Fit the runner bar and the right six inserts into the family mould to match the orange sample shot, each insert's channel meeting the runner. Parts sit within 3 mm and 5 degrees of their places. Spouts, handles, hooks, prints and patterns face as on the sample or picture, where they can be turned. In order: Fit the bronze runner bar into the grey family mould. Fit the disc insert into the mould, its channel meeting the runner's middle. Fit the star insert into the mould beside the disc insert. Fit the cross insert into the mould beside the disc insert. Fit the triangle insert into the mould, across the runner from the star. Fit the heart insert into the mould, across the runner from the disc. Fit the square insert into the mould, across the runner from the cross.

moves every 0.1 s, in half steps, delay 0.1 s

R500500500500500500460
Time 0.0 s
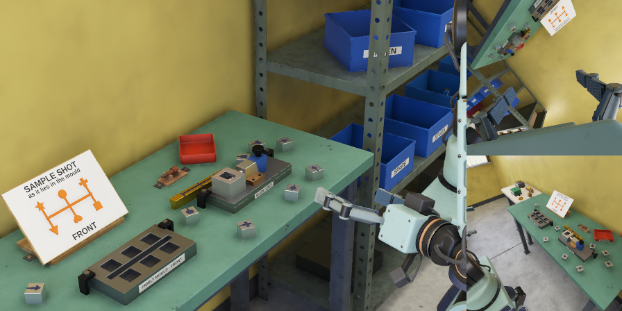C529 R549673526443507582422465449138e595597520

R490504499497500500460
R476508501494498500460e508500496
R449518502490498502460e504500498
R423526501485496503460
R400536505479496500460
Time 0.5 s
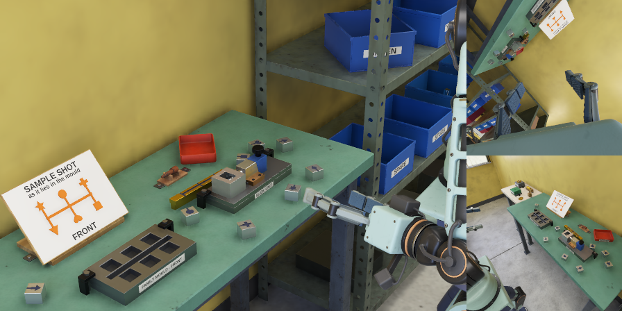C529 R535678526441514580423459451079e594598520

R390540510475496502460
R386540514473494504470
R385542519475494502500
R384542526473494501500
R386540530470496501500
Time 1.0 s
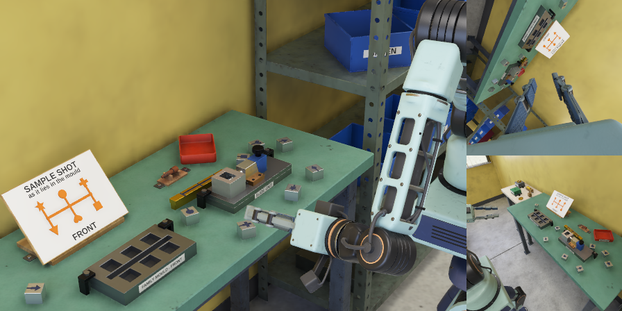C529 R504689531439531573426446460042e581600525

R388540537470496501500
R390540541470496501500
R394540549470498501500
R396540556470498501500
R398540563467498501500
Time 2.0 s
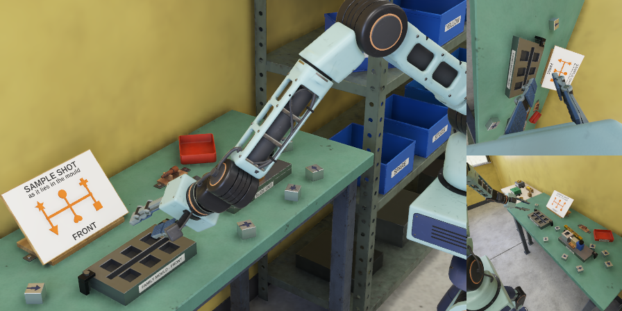C529 R450710567440566546426433498042e556605552

R441532610466504497500
R453530615465506495500
R468526616465506495500
R478524623465506494500
R492522624467506493500
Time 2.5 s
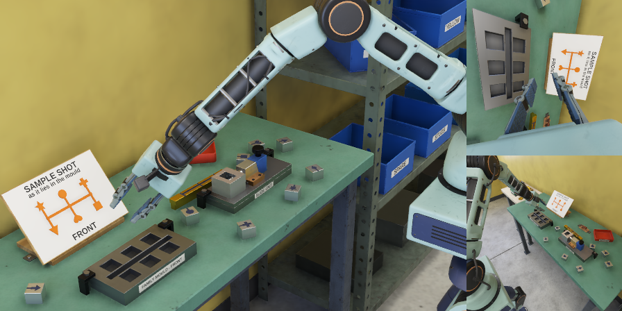C529 R440718599446580526423441523042e548609582

R503518628468508494500
R518514625468508494500
R529512621470508493500
R540508620472508490500
R550508615472508490500
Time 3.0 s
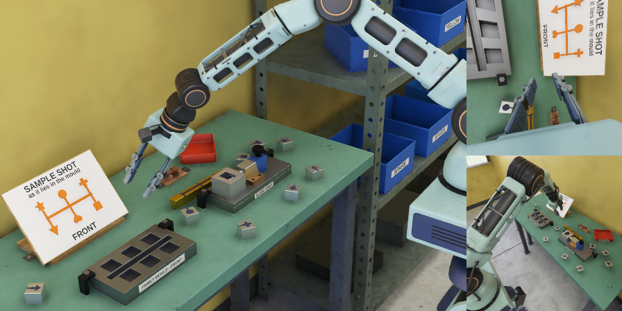C529 R446721630454588508421455542042e556618622

R560506613474508491500
R567506606476508491500
R577504604476508488500
R581504599478508486500
R585504592479508488500
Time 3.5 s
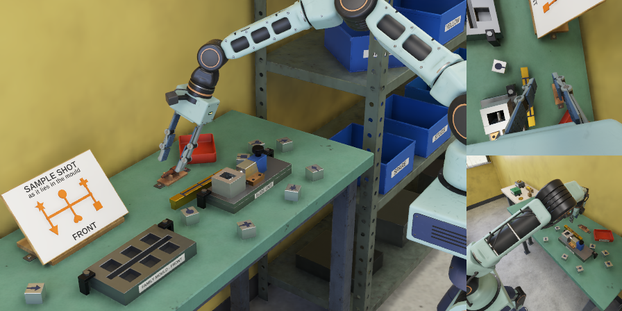C529 R466723660463592490422475557042e571628645

R588504585481508489500
R595502583481508489500e552528544
R600504576482508487500e549530541
R592510564485506487500e537528531
R574516546486504488500
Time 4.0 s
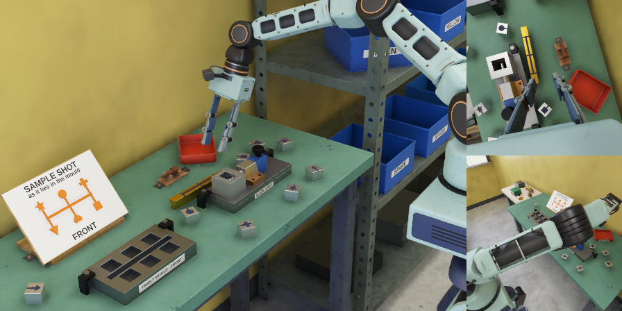C529 R493724682473593475424495565042e585635656

R551520530491504492500
R525520513495502496500
R509514502
R501508498
hold
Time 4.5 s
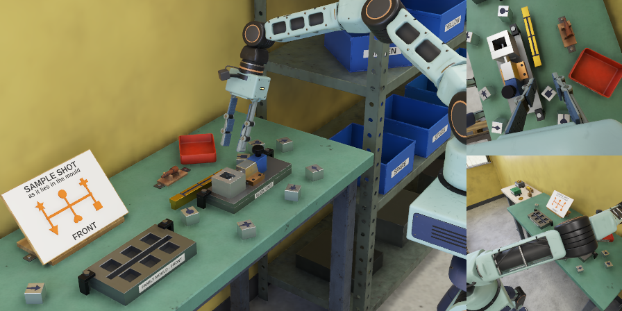C529 R499728685475593472425500566042e587639658

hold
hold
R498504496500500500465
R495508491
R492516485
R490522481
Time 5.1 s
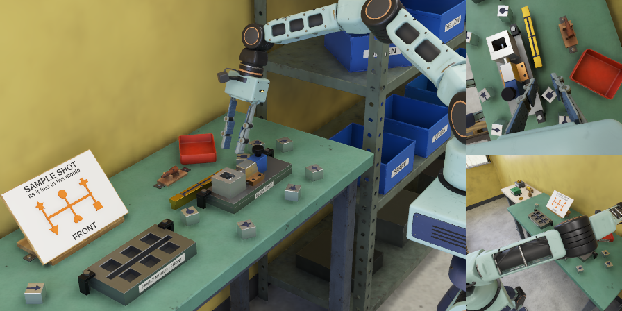C529 R497730683475593472425500566018e586639658

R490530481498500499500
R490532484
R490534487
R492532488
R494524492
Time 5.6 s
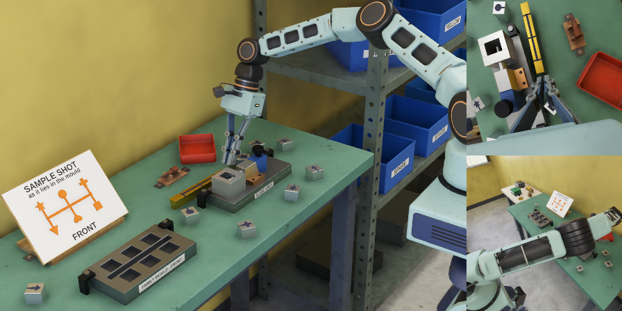C529 R495739678475593471425501566003e584643658

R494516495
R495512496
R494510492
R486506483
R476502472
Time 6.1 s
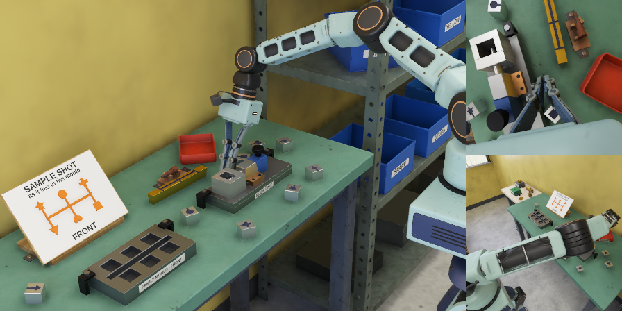C529 R493742676475593471425501566003e582644657

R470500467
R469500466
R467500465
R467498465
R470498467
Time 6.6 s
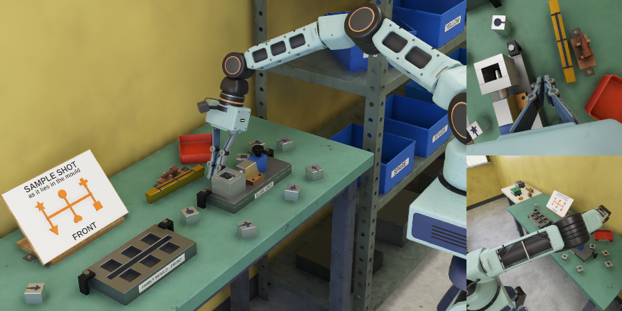C529 R484742667475593471425501566003e576644654

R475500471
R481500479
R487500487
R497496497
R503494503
